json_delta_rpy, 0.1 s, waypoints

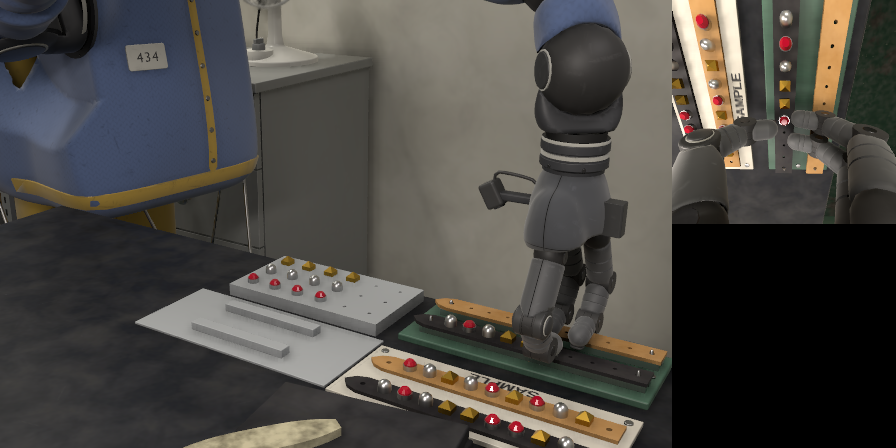R 965 -144 27, 0 0 -100, -14 99 0, 13, tips 0 -19 159, 15 17 160, -15 16 159. Base. Camera 1312 -801 396, -66 68 -32, 72 70 0

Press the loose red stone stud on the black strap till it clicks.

{"arm": {"position": {"x": 0.2, "y": 0.3, "z": 0.8}, "rotation": {"roll": -0.4, "pitch": -0.1, "yaw": 0.8}, "thumb": {"thumb_x": 0.0, "thumb_y": 0.1, "thumb_z": 0.6}, "index": {"index_x": 0.0, "index_y": 0.2, "index_z": -0.2}, "middle": {"middle_x": 0.0, "middle_y": 1.2, "middle_z": 0.9}}, "base": {"forward": -0.3, "left": 0.4, "turn_left": 0.0}}
